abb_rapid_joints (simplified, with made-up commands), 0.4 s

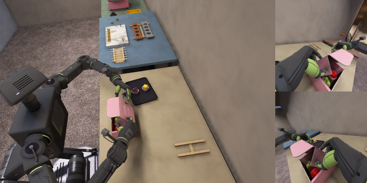R joints 81 67 -76 113 134 -31 12, 442 -98 136, -22 83 -52, 88 39 26, 26, tips 15 19 124, 15 75 125, 6 44 74, -10 40 66, -21 39 59. L joints 81 58 -75 112 124 -29 21, 449 47 135, -25 -82 -51, -87 42 -26, 25, tips 15 -19 124, 15 -75 125, 6 -43 74, -10 -40 66, -21 -39 59. Torso joints 219. Base. Camera 481 -704 923, 6 72 -69, 98 -16 -8
T_ROB_R: MoveAbsJ [81.4,66.5,-75.6,113.5,133.7,-31.0,11.8], v10, fine, tool0;
T_ROB_R: g_MoveTo 25.6;
T_ROB_R: Set_thumb [15.4,18.8,124.1];
T_ROB_R: Set_index [15.3,75.3,125.2];
T_ROB_R: Set_middle [6.3,43.5,74.1];
T_ROB_R: Set_ring [-10.0,40.4,66.0];
T_ROB_R: Set_little [-21.0,39.4,59.2];
T_ROB_L: MoveAbsJ [80.6,57.9,-74.7,112.3,123.5,-28.6,21.4], v10, fine, tool0;
T_ROB_L: g_MoveTo 25.2;
T_ROB_L: Set_thumb [15.4,-19.0,124.4];
T_ROB_L: Set_index [14.8,-74.9,125.3];
T_ROB_L: Set_middle [6.3,-43.4,74.4];
T_ROB_L: Set_ring [-10.0,-40.3,66.0];
T_ROB_L: Set_little [-21.0,-39.3,59.2];
Set_torso [219.4];
Set_base [0.0,0.0,0.0];

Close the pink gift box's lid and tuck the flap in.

T_ROB_R: MoveAbsJ [78.3,67.5,-75.3,114.7,134.1,-29.7,9.2], v50, fine, tool0;
T_ROB_R: g_MoveTo 15.9;
T_ROB_R: Set_thumb [15.5,25.8,123.1];
T_ROB_R: Set_index [15.3,69.3,124.2];
T_ROB_R: Set_middle [6.4,43.6,69.6];
T_ROB_R: Set_ring [-10.0,40.4,61.6];
T_ROB_R: Set_little [-21.1,39.4,55.7];
T_ROB_L: MoveAbsJ [77.8,59.0,-74.5,113.7,123.3,-27.3,19.5], v50, fine, tool0;
T_ROB_L: g_MoveTo 16.7;
T_ROB_L: Set_thumb [15.2,-24.9,123.4];
T_ROB_L: Set_index [15.9,-68.8,124.3];
T_ROB_L: Set_middle [6.3,-43.4,71.9];
T_ROB_L: Set_ring [-10.0,-40.3,64.0];
T_ROB_L: Set_little [-21.0,-39.3,57.2];
Set_base [0.0,-0.1,0.0];
